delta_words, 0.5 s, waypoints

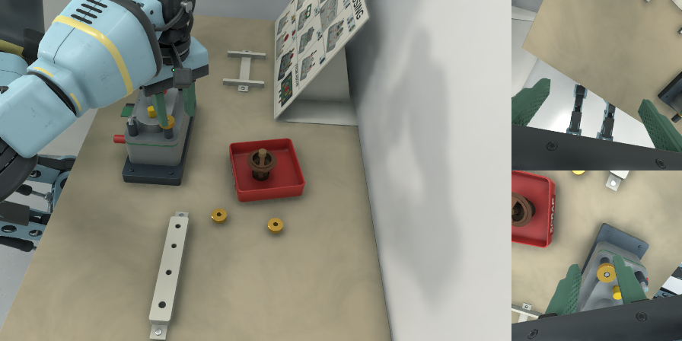R -113 502 574, 1 100 0, -82 1 -57, 40. L -216 428 1013, 0 100 0, 33 0 -94, 110. Base. Camera 661, 4 75 66, 100 -5 0

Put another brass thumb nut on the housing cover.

R right 76 down 28 near 53 ccw 52 L right 0 B500500500
